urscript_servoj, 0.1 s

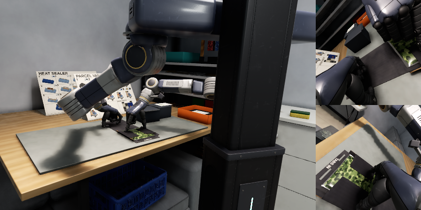R joints -7 66 -72 49 95 -69 -66, 462 156 31, 0 1 -100, -37 93 1, 66, tips 15 -9 124, 15 100 125, 6 44 74, -10 40 66, -21 39 60. L joints 49 58 -70 56 93 -66 -69, 583 254 9, 6 -10 -99, -47 88 -12, 28, tips 16 -16 107, 16 -75 108, 6 -43 74, -10 -40 66, -21 -39 60. Torso joints 622. Base. Camera -545 366 363, 93 -30 -20, -30 -95 4
servoj([-0.1141, 1.1475, -1.2604, 0.8627, 1.6495, -1.2000, -1.1582]) # right
rq_move(79) # right
set_thumb([0.015, -0.009, 0.124]) # right
set_index([0.015, 0.100, 0.125]) # right
set_middle([0.006, 0.044, 0.074]) # right
set_ring([-0.010, 0.040, 0.066]) # right
set_little([-0.021, 0.039, 0.060]) # right
servoj([0.8496, 1.0086, -1.2232, 0.9805, 1.6230, -1.1591, -1.2074]) # left
rq_move(181) # left
set_thumb([0.016, -0.016, 0.107]) # left
set_index([0.016, -0.075, 0.108]) # left
set_middle([0.006, -0.043, 0.074]) # left
set_ring([-0.010, -0.040, 0.066]) # left
set_little([-0.021, -0.039, 0.060]) # left
set_torso([0.622])
set_base([0.000, 0.000, 0.0000])

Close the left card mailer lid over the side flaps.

servoj([-0.1183, 1.1443, -1.2641, 0.8512, 1.6452, -1.1994, -1.1637]) # right
rq_move(119) # right
set_thumb([0.015, -0.007, 0.125]) # right
servoj([0.8391, 1.0035, -1.2222, 0.9730, 1.6278, -1.1528, -1.2119]) # left
rq_move(187) # left
set_thumb([0.016, -0.019, 0.106]) # left
set_index([0.017, -0.075, 0.107]) # left
set_ring([-0.010, -0.040, 0.065]) # left
set_base([0.000, 0.000, -0.0005])
